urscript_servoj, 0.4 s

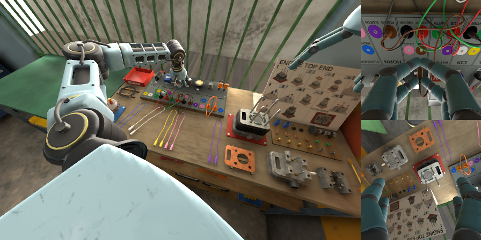R joints 126 -11 -127 24 -37 107 122, 548 -25 1228, 0 0 -100, 0 100 0, 112, tips 19 -66 131, 19 66 131, -19 66 131, -19 -66 131. L joints 99 72 -108 92 -101 69 138, 535 448 948, 27 13 -95, -43 90 0, 0, tips 19 5 131, 19 -7 132, -19 -11 131, -19 8 131. Torso joints 710. Base. Head 43 54. Camera 108 52 1400, 43 40 -81, 68 -74 0
servoj([2.2019, -0.1952, -2.2099, 0.4241, -0.6521, 1.8654, 2.1214]) # right
rq_move(0) # right
set_thumb([0.019, -0.066, 0.131]) # right
set_index([0.019, 0.066, 0.131]) # right
set_middle([-0.019, 0.066, 0.131]) # right
set_ring([-0.019, -0.066, 0.131]) # right
servoj([1.7348, 1.2633, -1.8843, 1.6092, -1.7582, 1.1989, 2.4119]) # left
rq_move(255) # left
set_thumb([0.019, 0.005, 0.131]) # left
set_index([0.019, -0.007, 0.132]) # left
set_middle([-0.019, -0.011, 0.131]) # left
set_ring([-0.019, 0.008, 0.131]) # left
set_torso([0.710])
set_base([0.000, 0.000, 0.0000])
set_head([0.7439, 0.9377])

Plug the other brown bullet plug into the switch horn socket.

servoj([1.6191, 1.2597, -1.9224, 1.6113, -1.8480, 1.0307, 2.4820]) # left
set_thumb([0.019, 0.001, 0.129]) # left
set_index([0.019, 0.000, 0.129]) # left
set_middle([-0.019, -0.006, 0.129]) # left
set_ring([-0.019, 0.003, 0.129]) # left
set_base([0.000, 0.000, 0.0002])
